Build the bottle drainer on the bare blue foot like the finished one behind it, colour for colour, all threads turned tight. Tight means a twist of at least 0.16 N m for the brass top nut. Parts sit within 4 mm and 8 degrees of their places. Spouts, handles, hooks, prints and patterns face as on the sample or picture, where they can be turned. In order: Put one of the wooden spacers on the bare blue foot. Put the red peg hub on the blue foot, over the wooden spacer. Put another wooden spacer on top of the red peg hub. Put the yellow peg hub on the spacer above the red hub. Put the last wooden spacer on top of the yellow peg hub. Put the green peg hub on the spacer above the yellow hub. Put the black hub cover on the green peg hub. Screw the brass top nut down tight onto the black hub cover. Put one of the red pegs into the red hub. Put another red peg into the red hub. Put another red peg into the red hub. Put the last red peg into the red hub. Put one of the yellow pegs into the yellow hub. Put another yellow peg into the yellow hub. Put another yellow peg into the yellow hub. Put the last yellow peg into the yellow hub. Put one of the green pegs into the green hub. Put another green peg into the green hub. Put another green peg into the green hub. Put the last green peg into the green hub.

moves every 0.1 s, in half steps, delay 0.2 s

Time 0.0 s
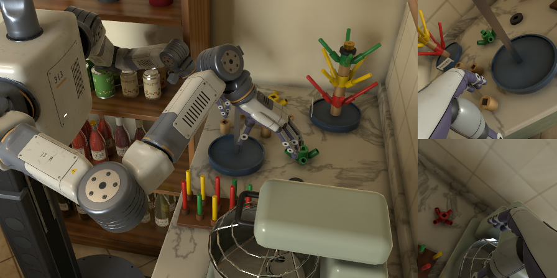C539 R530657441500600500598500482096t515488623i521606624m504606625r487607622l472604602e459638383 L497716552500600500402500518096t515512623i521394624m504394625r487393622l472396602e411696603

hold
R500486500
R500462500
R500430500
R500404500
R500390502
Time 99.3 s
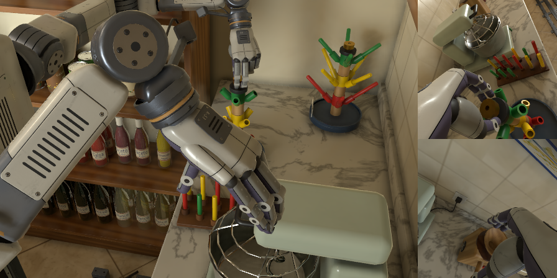C539 R505603349500600500593500464096t515488623i521606624m504606625r487607622l472604602e428598311 L519667524500600500471500596035t516478624i524428626m506429625r490459560l478459554e434632549

L499496502500402500500e446552500
L499498502500404500500t499500500r500500502l500500501
L500500500500408500500l500500501
L503502500500410500500r500500502l501502503
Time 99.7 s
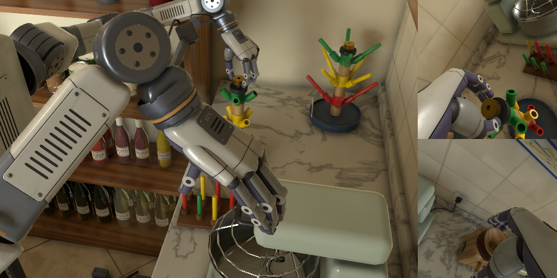C539 R505603349500600500593500464096t515488623i521606624m504606625r487607622l472604602e428598311 L519667524500600500417500556034t516477624i524428626m506429625r490459562l478459555e423645549

L503502500500412500500r500500502l501502503
L500502500499412502500r500500502
L500500500500412500500r500500502
L500498500500410500500l500500501e537452507
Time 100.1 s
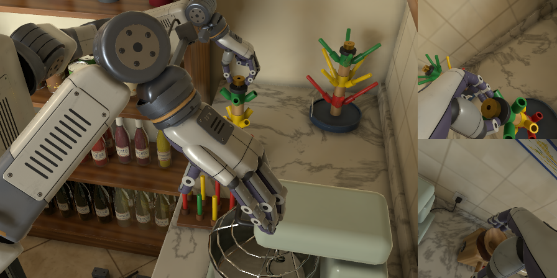C539 R505603349500600500593500464096t515488623i521606624m504606625r487607622l472604602e428598311 L519667524500600500400500495034t515477624i524428626m506429625r490459564l478461558e421646549

L501500498500410500500
L501500498500416500500
L502498501500444500500
L502498501500478500500
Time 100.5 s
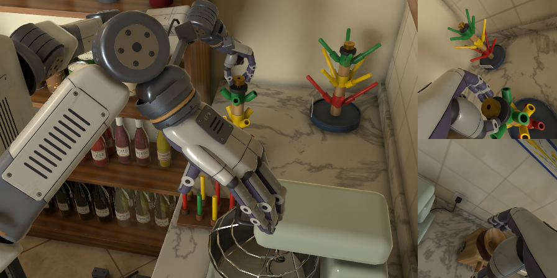C539 R505603349500600500593500464096t515488623i521606624m504606625r487607622l472604602e428598312 L519667524500600500422500437034t515477624i524428626m506429625r490459566l478461559e430635550

hold
hold
L499502502t500495500i500506500m500505500
L500502500499502502500
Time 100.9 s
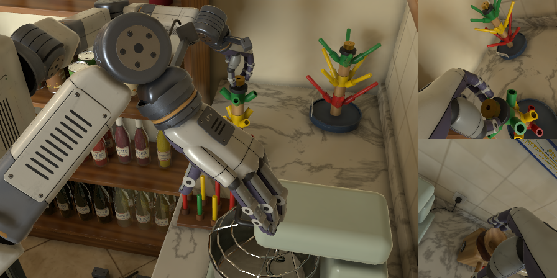C539 R505603349500600500593500464096t515488623i521606624m504606625r487607622l472604602e428598312 L519667524500600500434500425034t515477624i524428626m506429625r490459566l478461560e432632550

L501502498499508502500
L500500500500518500500t500494499i500502499m500501499
L500500500500542500500t501486496i499506498m500504498r500500497l501500497
L500500500500566500500t502483495i499508497m500506497e457556498
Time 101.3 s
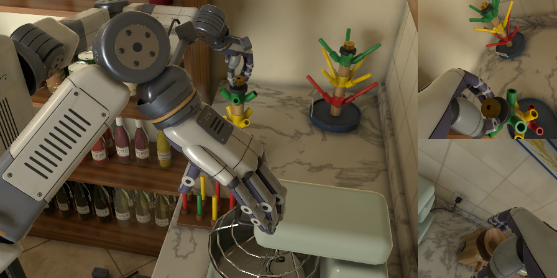C539 R505603349500600500593500464096t515488623i521606624m504606625r487607622l472604602e428598312 L519667524500600500431499428028t515475625i524432626m506432625r490459566l478461560e431634550

L500500500500576500500t501485496r500500497
L500500500500578497500t502483496i499510498m500508498r500500497l501500498
L501500498500578497500t501482495i499511498l501500498
L501500498501576498500r500500497l500500498e481514499
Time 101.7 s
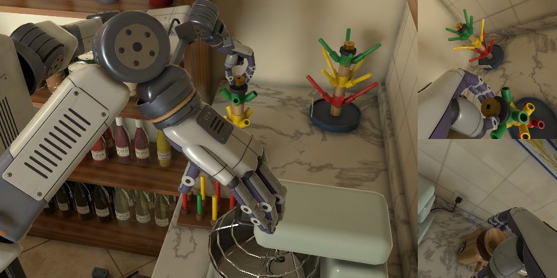C539 R505603349500600500593500464096t515488623i521606624m504606625r487607622l472604602e428598311 L519667524499600500406499465025t515473624i524432625m506433624r490459563l479461557e423644549

L501500498500576500500t501483495i499510497r500500497l500500498
L500500500500576500500t502486496i499508498m500506498l500500498
L500500500500578500500t502488497i499506498m500505498r500499497l500499498
L501500498500580500500t502489497l500499498
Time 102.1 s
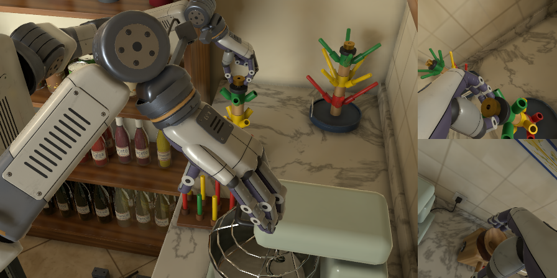C539 R505603349500600500593500464096t515488623i521606624m504606625r487607622l472604602e428598311 L519667524500600500402500517025t514473624i524433625m506433625r490460559l479460554e421646549

L500500497500582500500t501490498m500504499
L500500497500582500500i499506499r499499499l500499499
L498500499501584498500t501488497
L500500497500586500500t501487497r499499499l500499499e550422502
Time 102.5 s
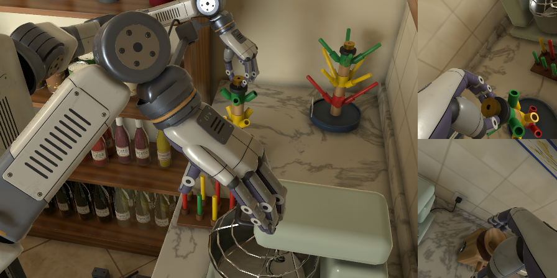C539 R505603349500600500593500464096t515488623i521606624m504606625r487607622l472604602e428598311 L519667524499600500426500567026t515474624i524433625m506433625r490459557l479459552e427641549

L500502497500582500500t501488497r500499499
L498502499500578500500
L497500500500574500500t501489498e563352475
L499500502500572500500i499505499r500499500
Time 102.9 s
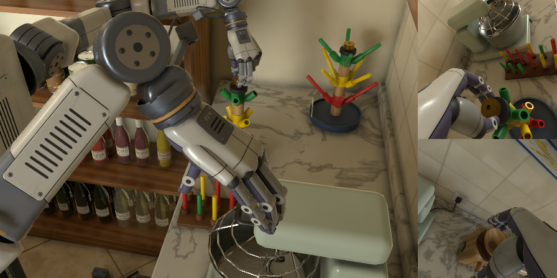C539 R505603349500600500593500464096t515488623i521606624m504606625r487607622l472604602e428598312 L519667524500600500476500597026t515474624i524433625m506433625r490458556l478458551e438622549

L498500499500580500500t502491498
L498502499500588500500t502492498m500504498
L498502499500598500500t502493499i500505499m500503499
L498502499500606500500t501493499
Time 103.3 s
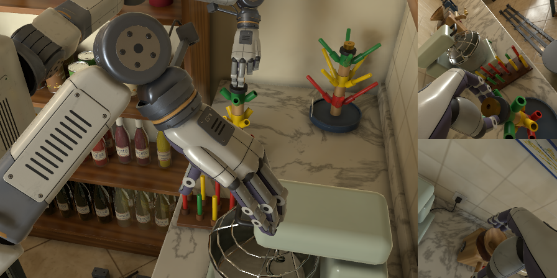C539 R505603348500600500593500464096t515488623i521606624m504606625r487607622l472604602e428598311 L519667524500600501529499596026t515473624i523432626m506433625r490457556l478458551e454601538

L498502499500610500500t501493498l500500501
L498502499500604500500
L499502502500570500500t501493498r500500501
L499500502t500492498
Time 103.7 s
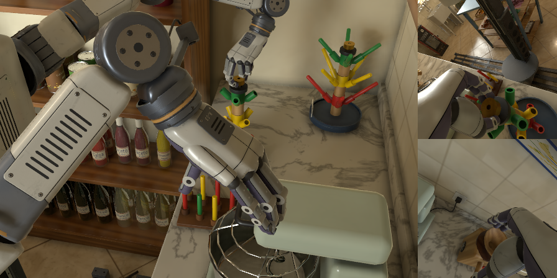C539 R505603349500600500593500464096t515488623i521606624m504606625r487607622l472604602e428598312 L519667524501600500586499551026t516474624i524432626m506433625r490457556l478458551e467598526

L499500502502504501500t500489498i499506499m500504499
Lt500488497i499506498r500500499
L499500502500500500500t500487497i499507498m500505498l501500499
Lt501491498i499505499m500503499
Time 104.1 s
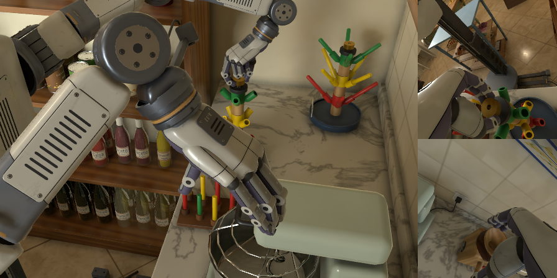C539 R505603349500600500593500464096t515488623i521606624m504606625r487607622l472604602e428598312 L519667524500600500595500531026t516474624i524433626m506433625r490457557l478458552e468597524

L499500502500494500500t500497500i500502500m500501500r500500501l500500501
L499500502500482500500t500501500i500499500m500499500r500500501l500500501
L499502502500448500500t500503500i500497500m500497500
L500502500500412500500t501503500i500496500m500496500e468508536
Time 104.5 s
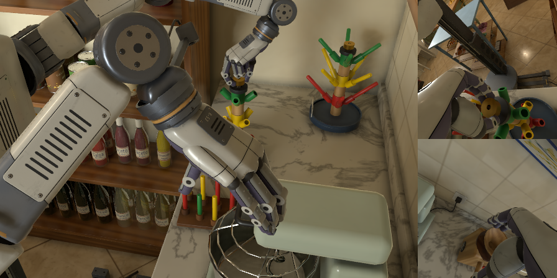C539 R505603349500600500593500464096t515488623i521606624m504606625r487607622l472604602e428598312 L519667524500600500594500534027t515475625i524433626m506433625r490457557l478458551e467598525

L500500503498392499500
L499498502498390499500
L497498500498398499500i500499500r500502503l501502502
L497500500500406500500r500502504l500502503
